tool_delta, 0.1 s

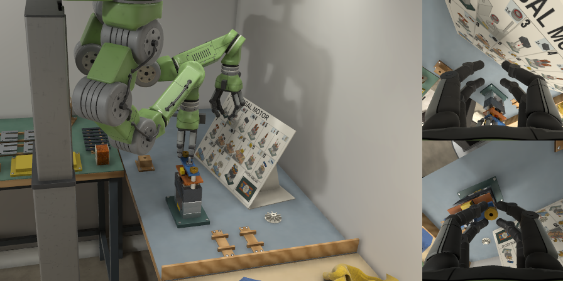R -32 712 1458, -1 100 0, 5 0 100, 13, tips 19 -15 146, 18 14 147, -18 15 146, -18 -16 147. L 98 663 1688, 0 100 0, 90 0 -45, 30, tips 19 23 147, 18 -23 147, -18 -23 147, -18 23 147. Base. Camera 1703, 3 42 91, 100 -7 0

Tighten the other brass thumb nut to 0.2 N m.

R500500500501500441500t500500500i500500500m500500500r500501500 L500500500500500500499i500500500m500500500r500500500 B500500500
